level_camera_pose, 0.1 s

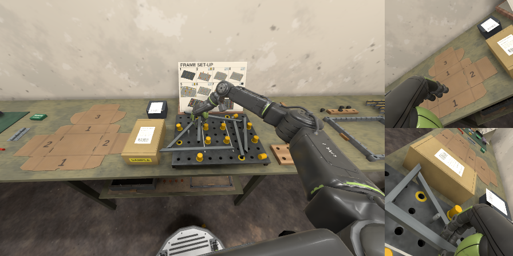R 39 470 502, 0 100 0, -100 0 6, 10, tips 15 35 124, 24 60 125, 6 60 125, -9 40 59, -21 41 54. L -472 213 120, 0 100 0, 18 0 -98, 96, tips 15 12 123, 21 -106 124, 4 -106 125, -13 -107 122, -28 -104 102. Base. Head -10 45. Camera 1391, 0 71 71, 100 0 0
R510617375500600500400500506010t500500500i500500500m500500500r500500500l500500500 L382553280500600500518500402096t500500500i500500500m500500500r500500500l500500500 B500500500 E500500

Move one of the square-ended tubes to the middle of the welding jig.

R512616374500600500402500521000t501516495i499492498m500491496r500501498l500500499
